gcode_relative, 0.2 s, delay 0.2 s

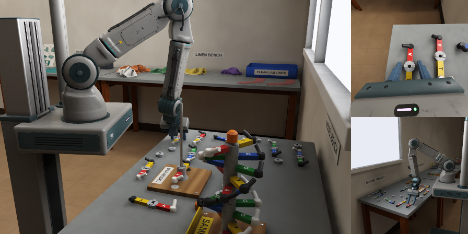R 356 258 798, 8 64 -76, 99 -12 0, 43. Base. Camera 489 -999 1253, -11 95 -28, 99 11 -1

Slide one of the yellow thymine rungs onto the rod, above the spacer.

G91 G1 X0.0 Y-0.4 Z5.7 A0.0 B0.0 C0.0 S0.0
